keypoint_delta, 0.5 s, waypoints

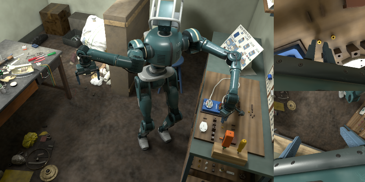R -301 907 1049, 0 100 0, 94 0 35, 110. L 589 1203 966, 1 100 -1, -80 0 -60, 20. Base. Camera 1253, 0 69 72, 100 0 0

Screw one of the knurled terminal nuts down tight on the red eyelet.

R500500500 L500517501 B500500500
